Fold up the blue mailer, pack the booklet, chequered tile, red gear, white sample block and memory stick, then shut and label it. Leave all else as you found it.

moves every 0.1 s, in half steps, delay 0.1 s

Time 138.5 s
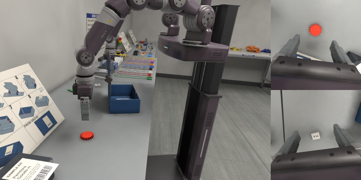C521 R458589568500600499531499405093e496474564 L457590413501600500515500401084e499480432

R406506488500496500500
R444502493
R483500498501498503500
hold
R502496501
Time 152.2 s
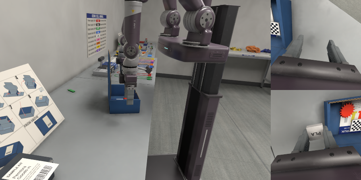C521 R487588535501600501523500403039e508465544 L498586442501600500518500402067e506459445

R528500396 Le543508512
R528500396496504500500 Le543508512
R531502395496506498500 Le543508512
R531502395 Le543508512
R530502397498504499500 Le543508512
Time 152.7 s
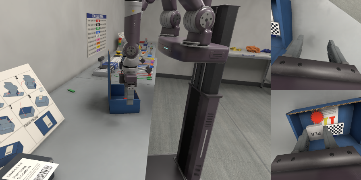C521 R494588510501600500519500402039e514466525 L498586442501600500518500402067e506459445

R527500402497504501500 Le543508512
R518500440 Le543508512
R508500479496502498500 Le543508512
Le543508512
Le543508512
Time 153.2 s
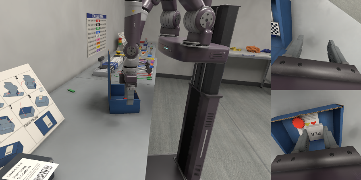C521 R499589490501600500517499401039e518469514 L498587442501600501518500402067e506459445

Le543508512
Le543508512
R503498504
L501498503
R500500504
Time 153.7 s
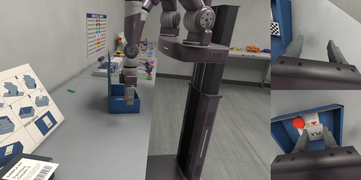C521 R499589491501600499517499401039e518469515 L498587442501600501518500402067e506459445

hold
hold
hold
R503538499
R504578500500498500500
R504592502
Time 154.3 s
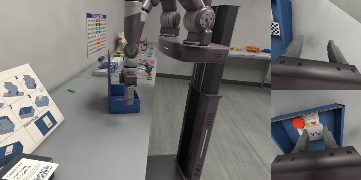C521 R499592491502600500517499401039e517472514 L498586442501600500518500402067e506459445

R502588501
R502570501
R504546502
R504522502
hold
